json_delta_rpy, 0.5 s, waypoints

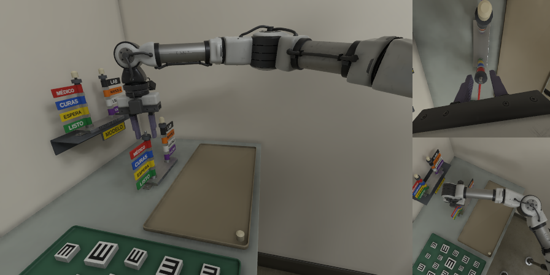R 821 259 167, 0 -3 -100, -62 -78 2, 38. Camera 256 467 381, 73 -57 -38, -63 -78 -5

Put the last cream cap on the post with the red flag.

{"arm": {"position": {"x": -19.9, "y": 12.8, "z": 15.9}, "rotation": {"roll": 0.9, "pitch": -0.5, "yaw": 0.0}}}
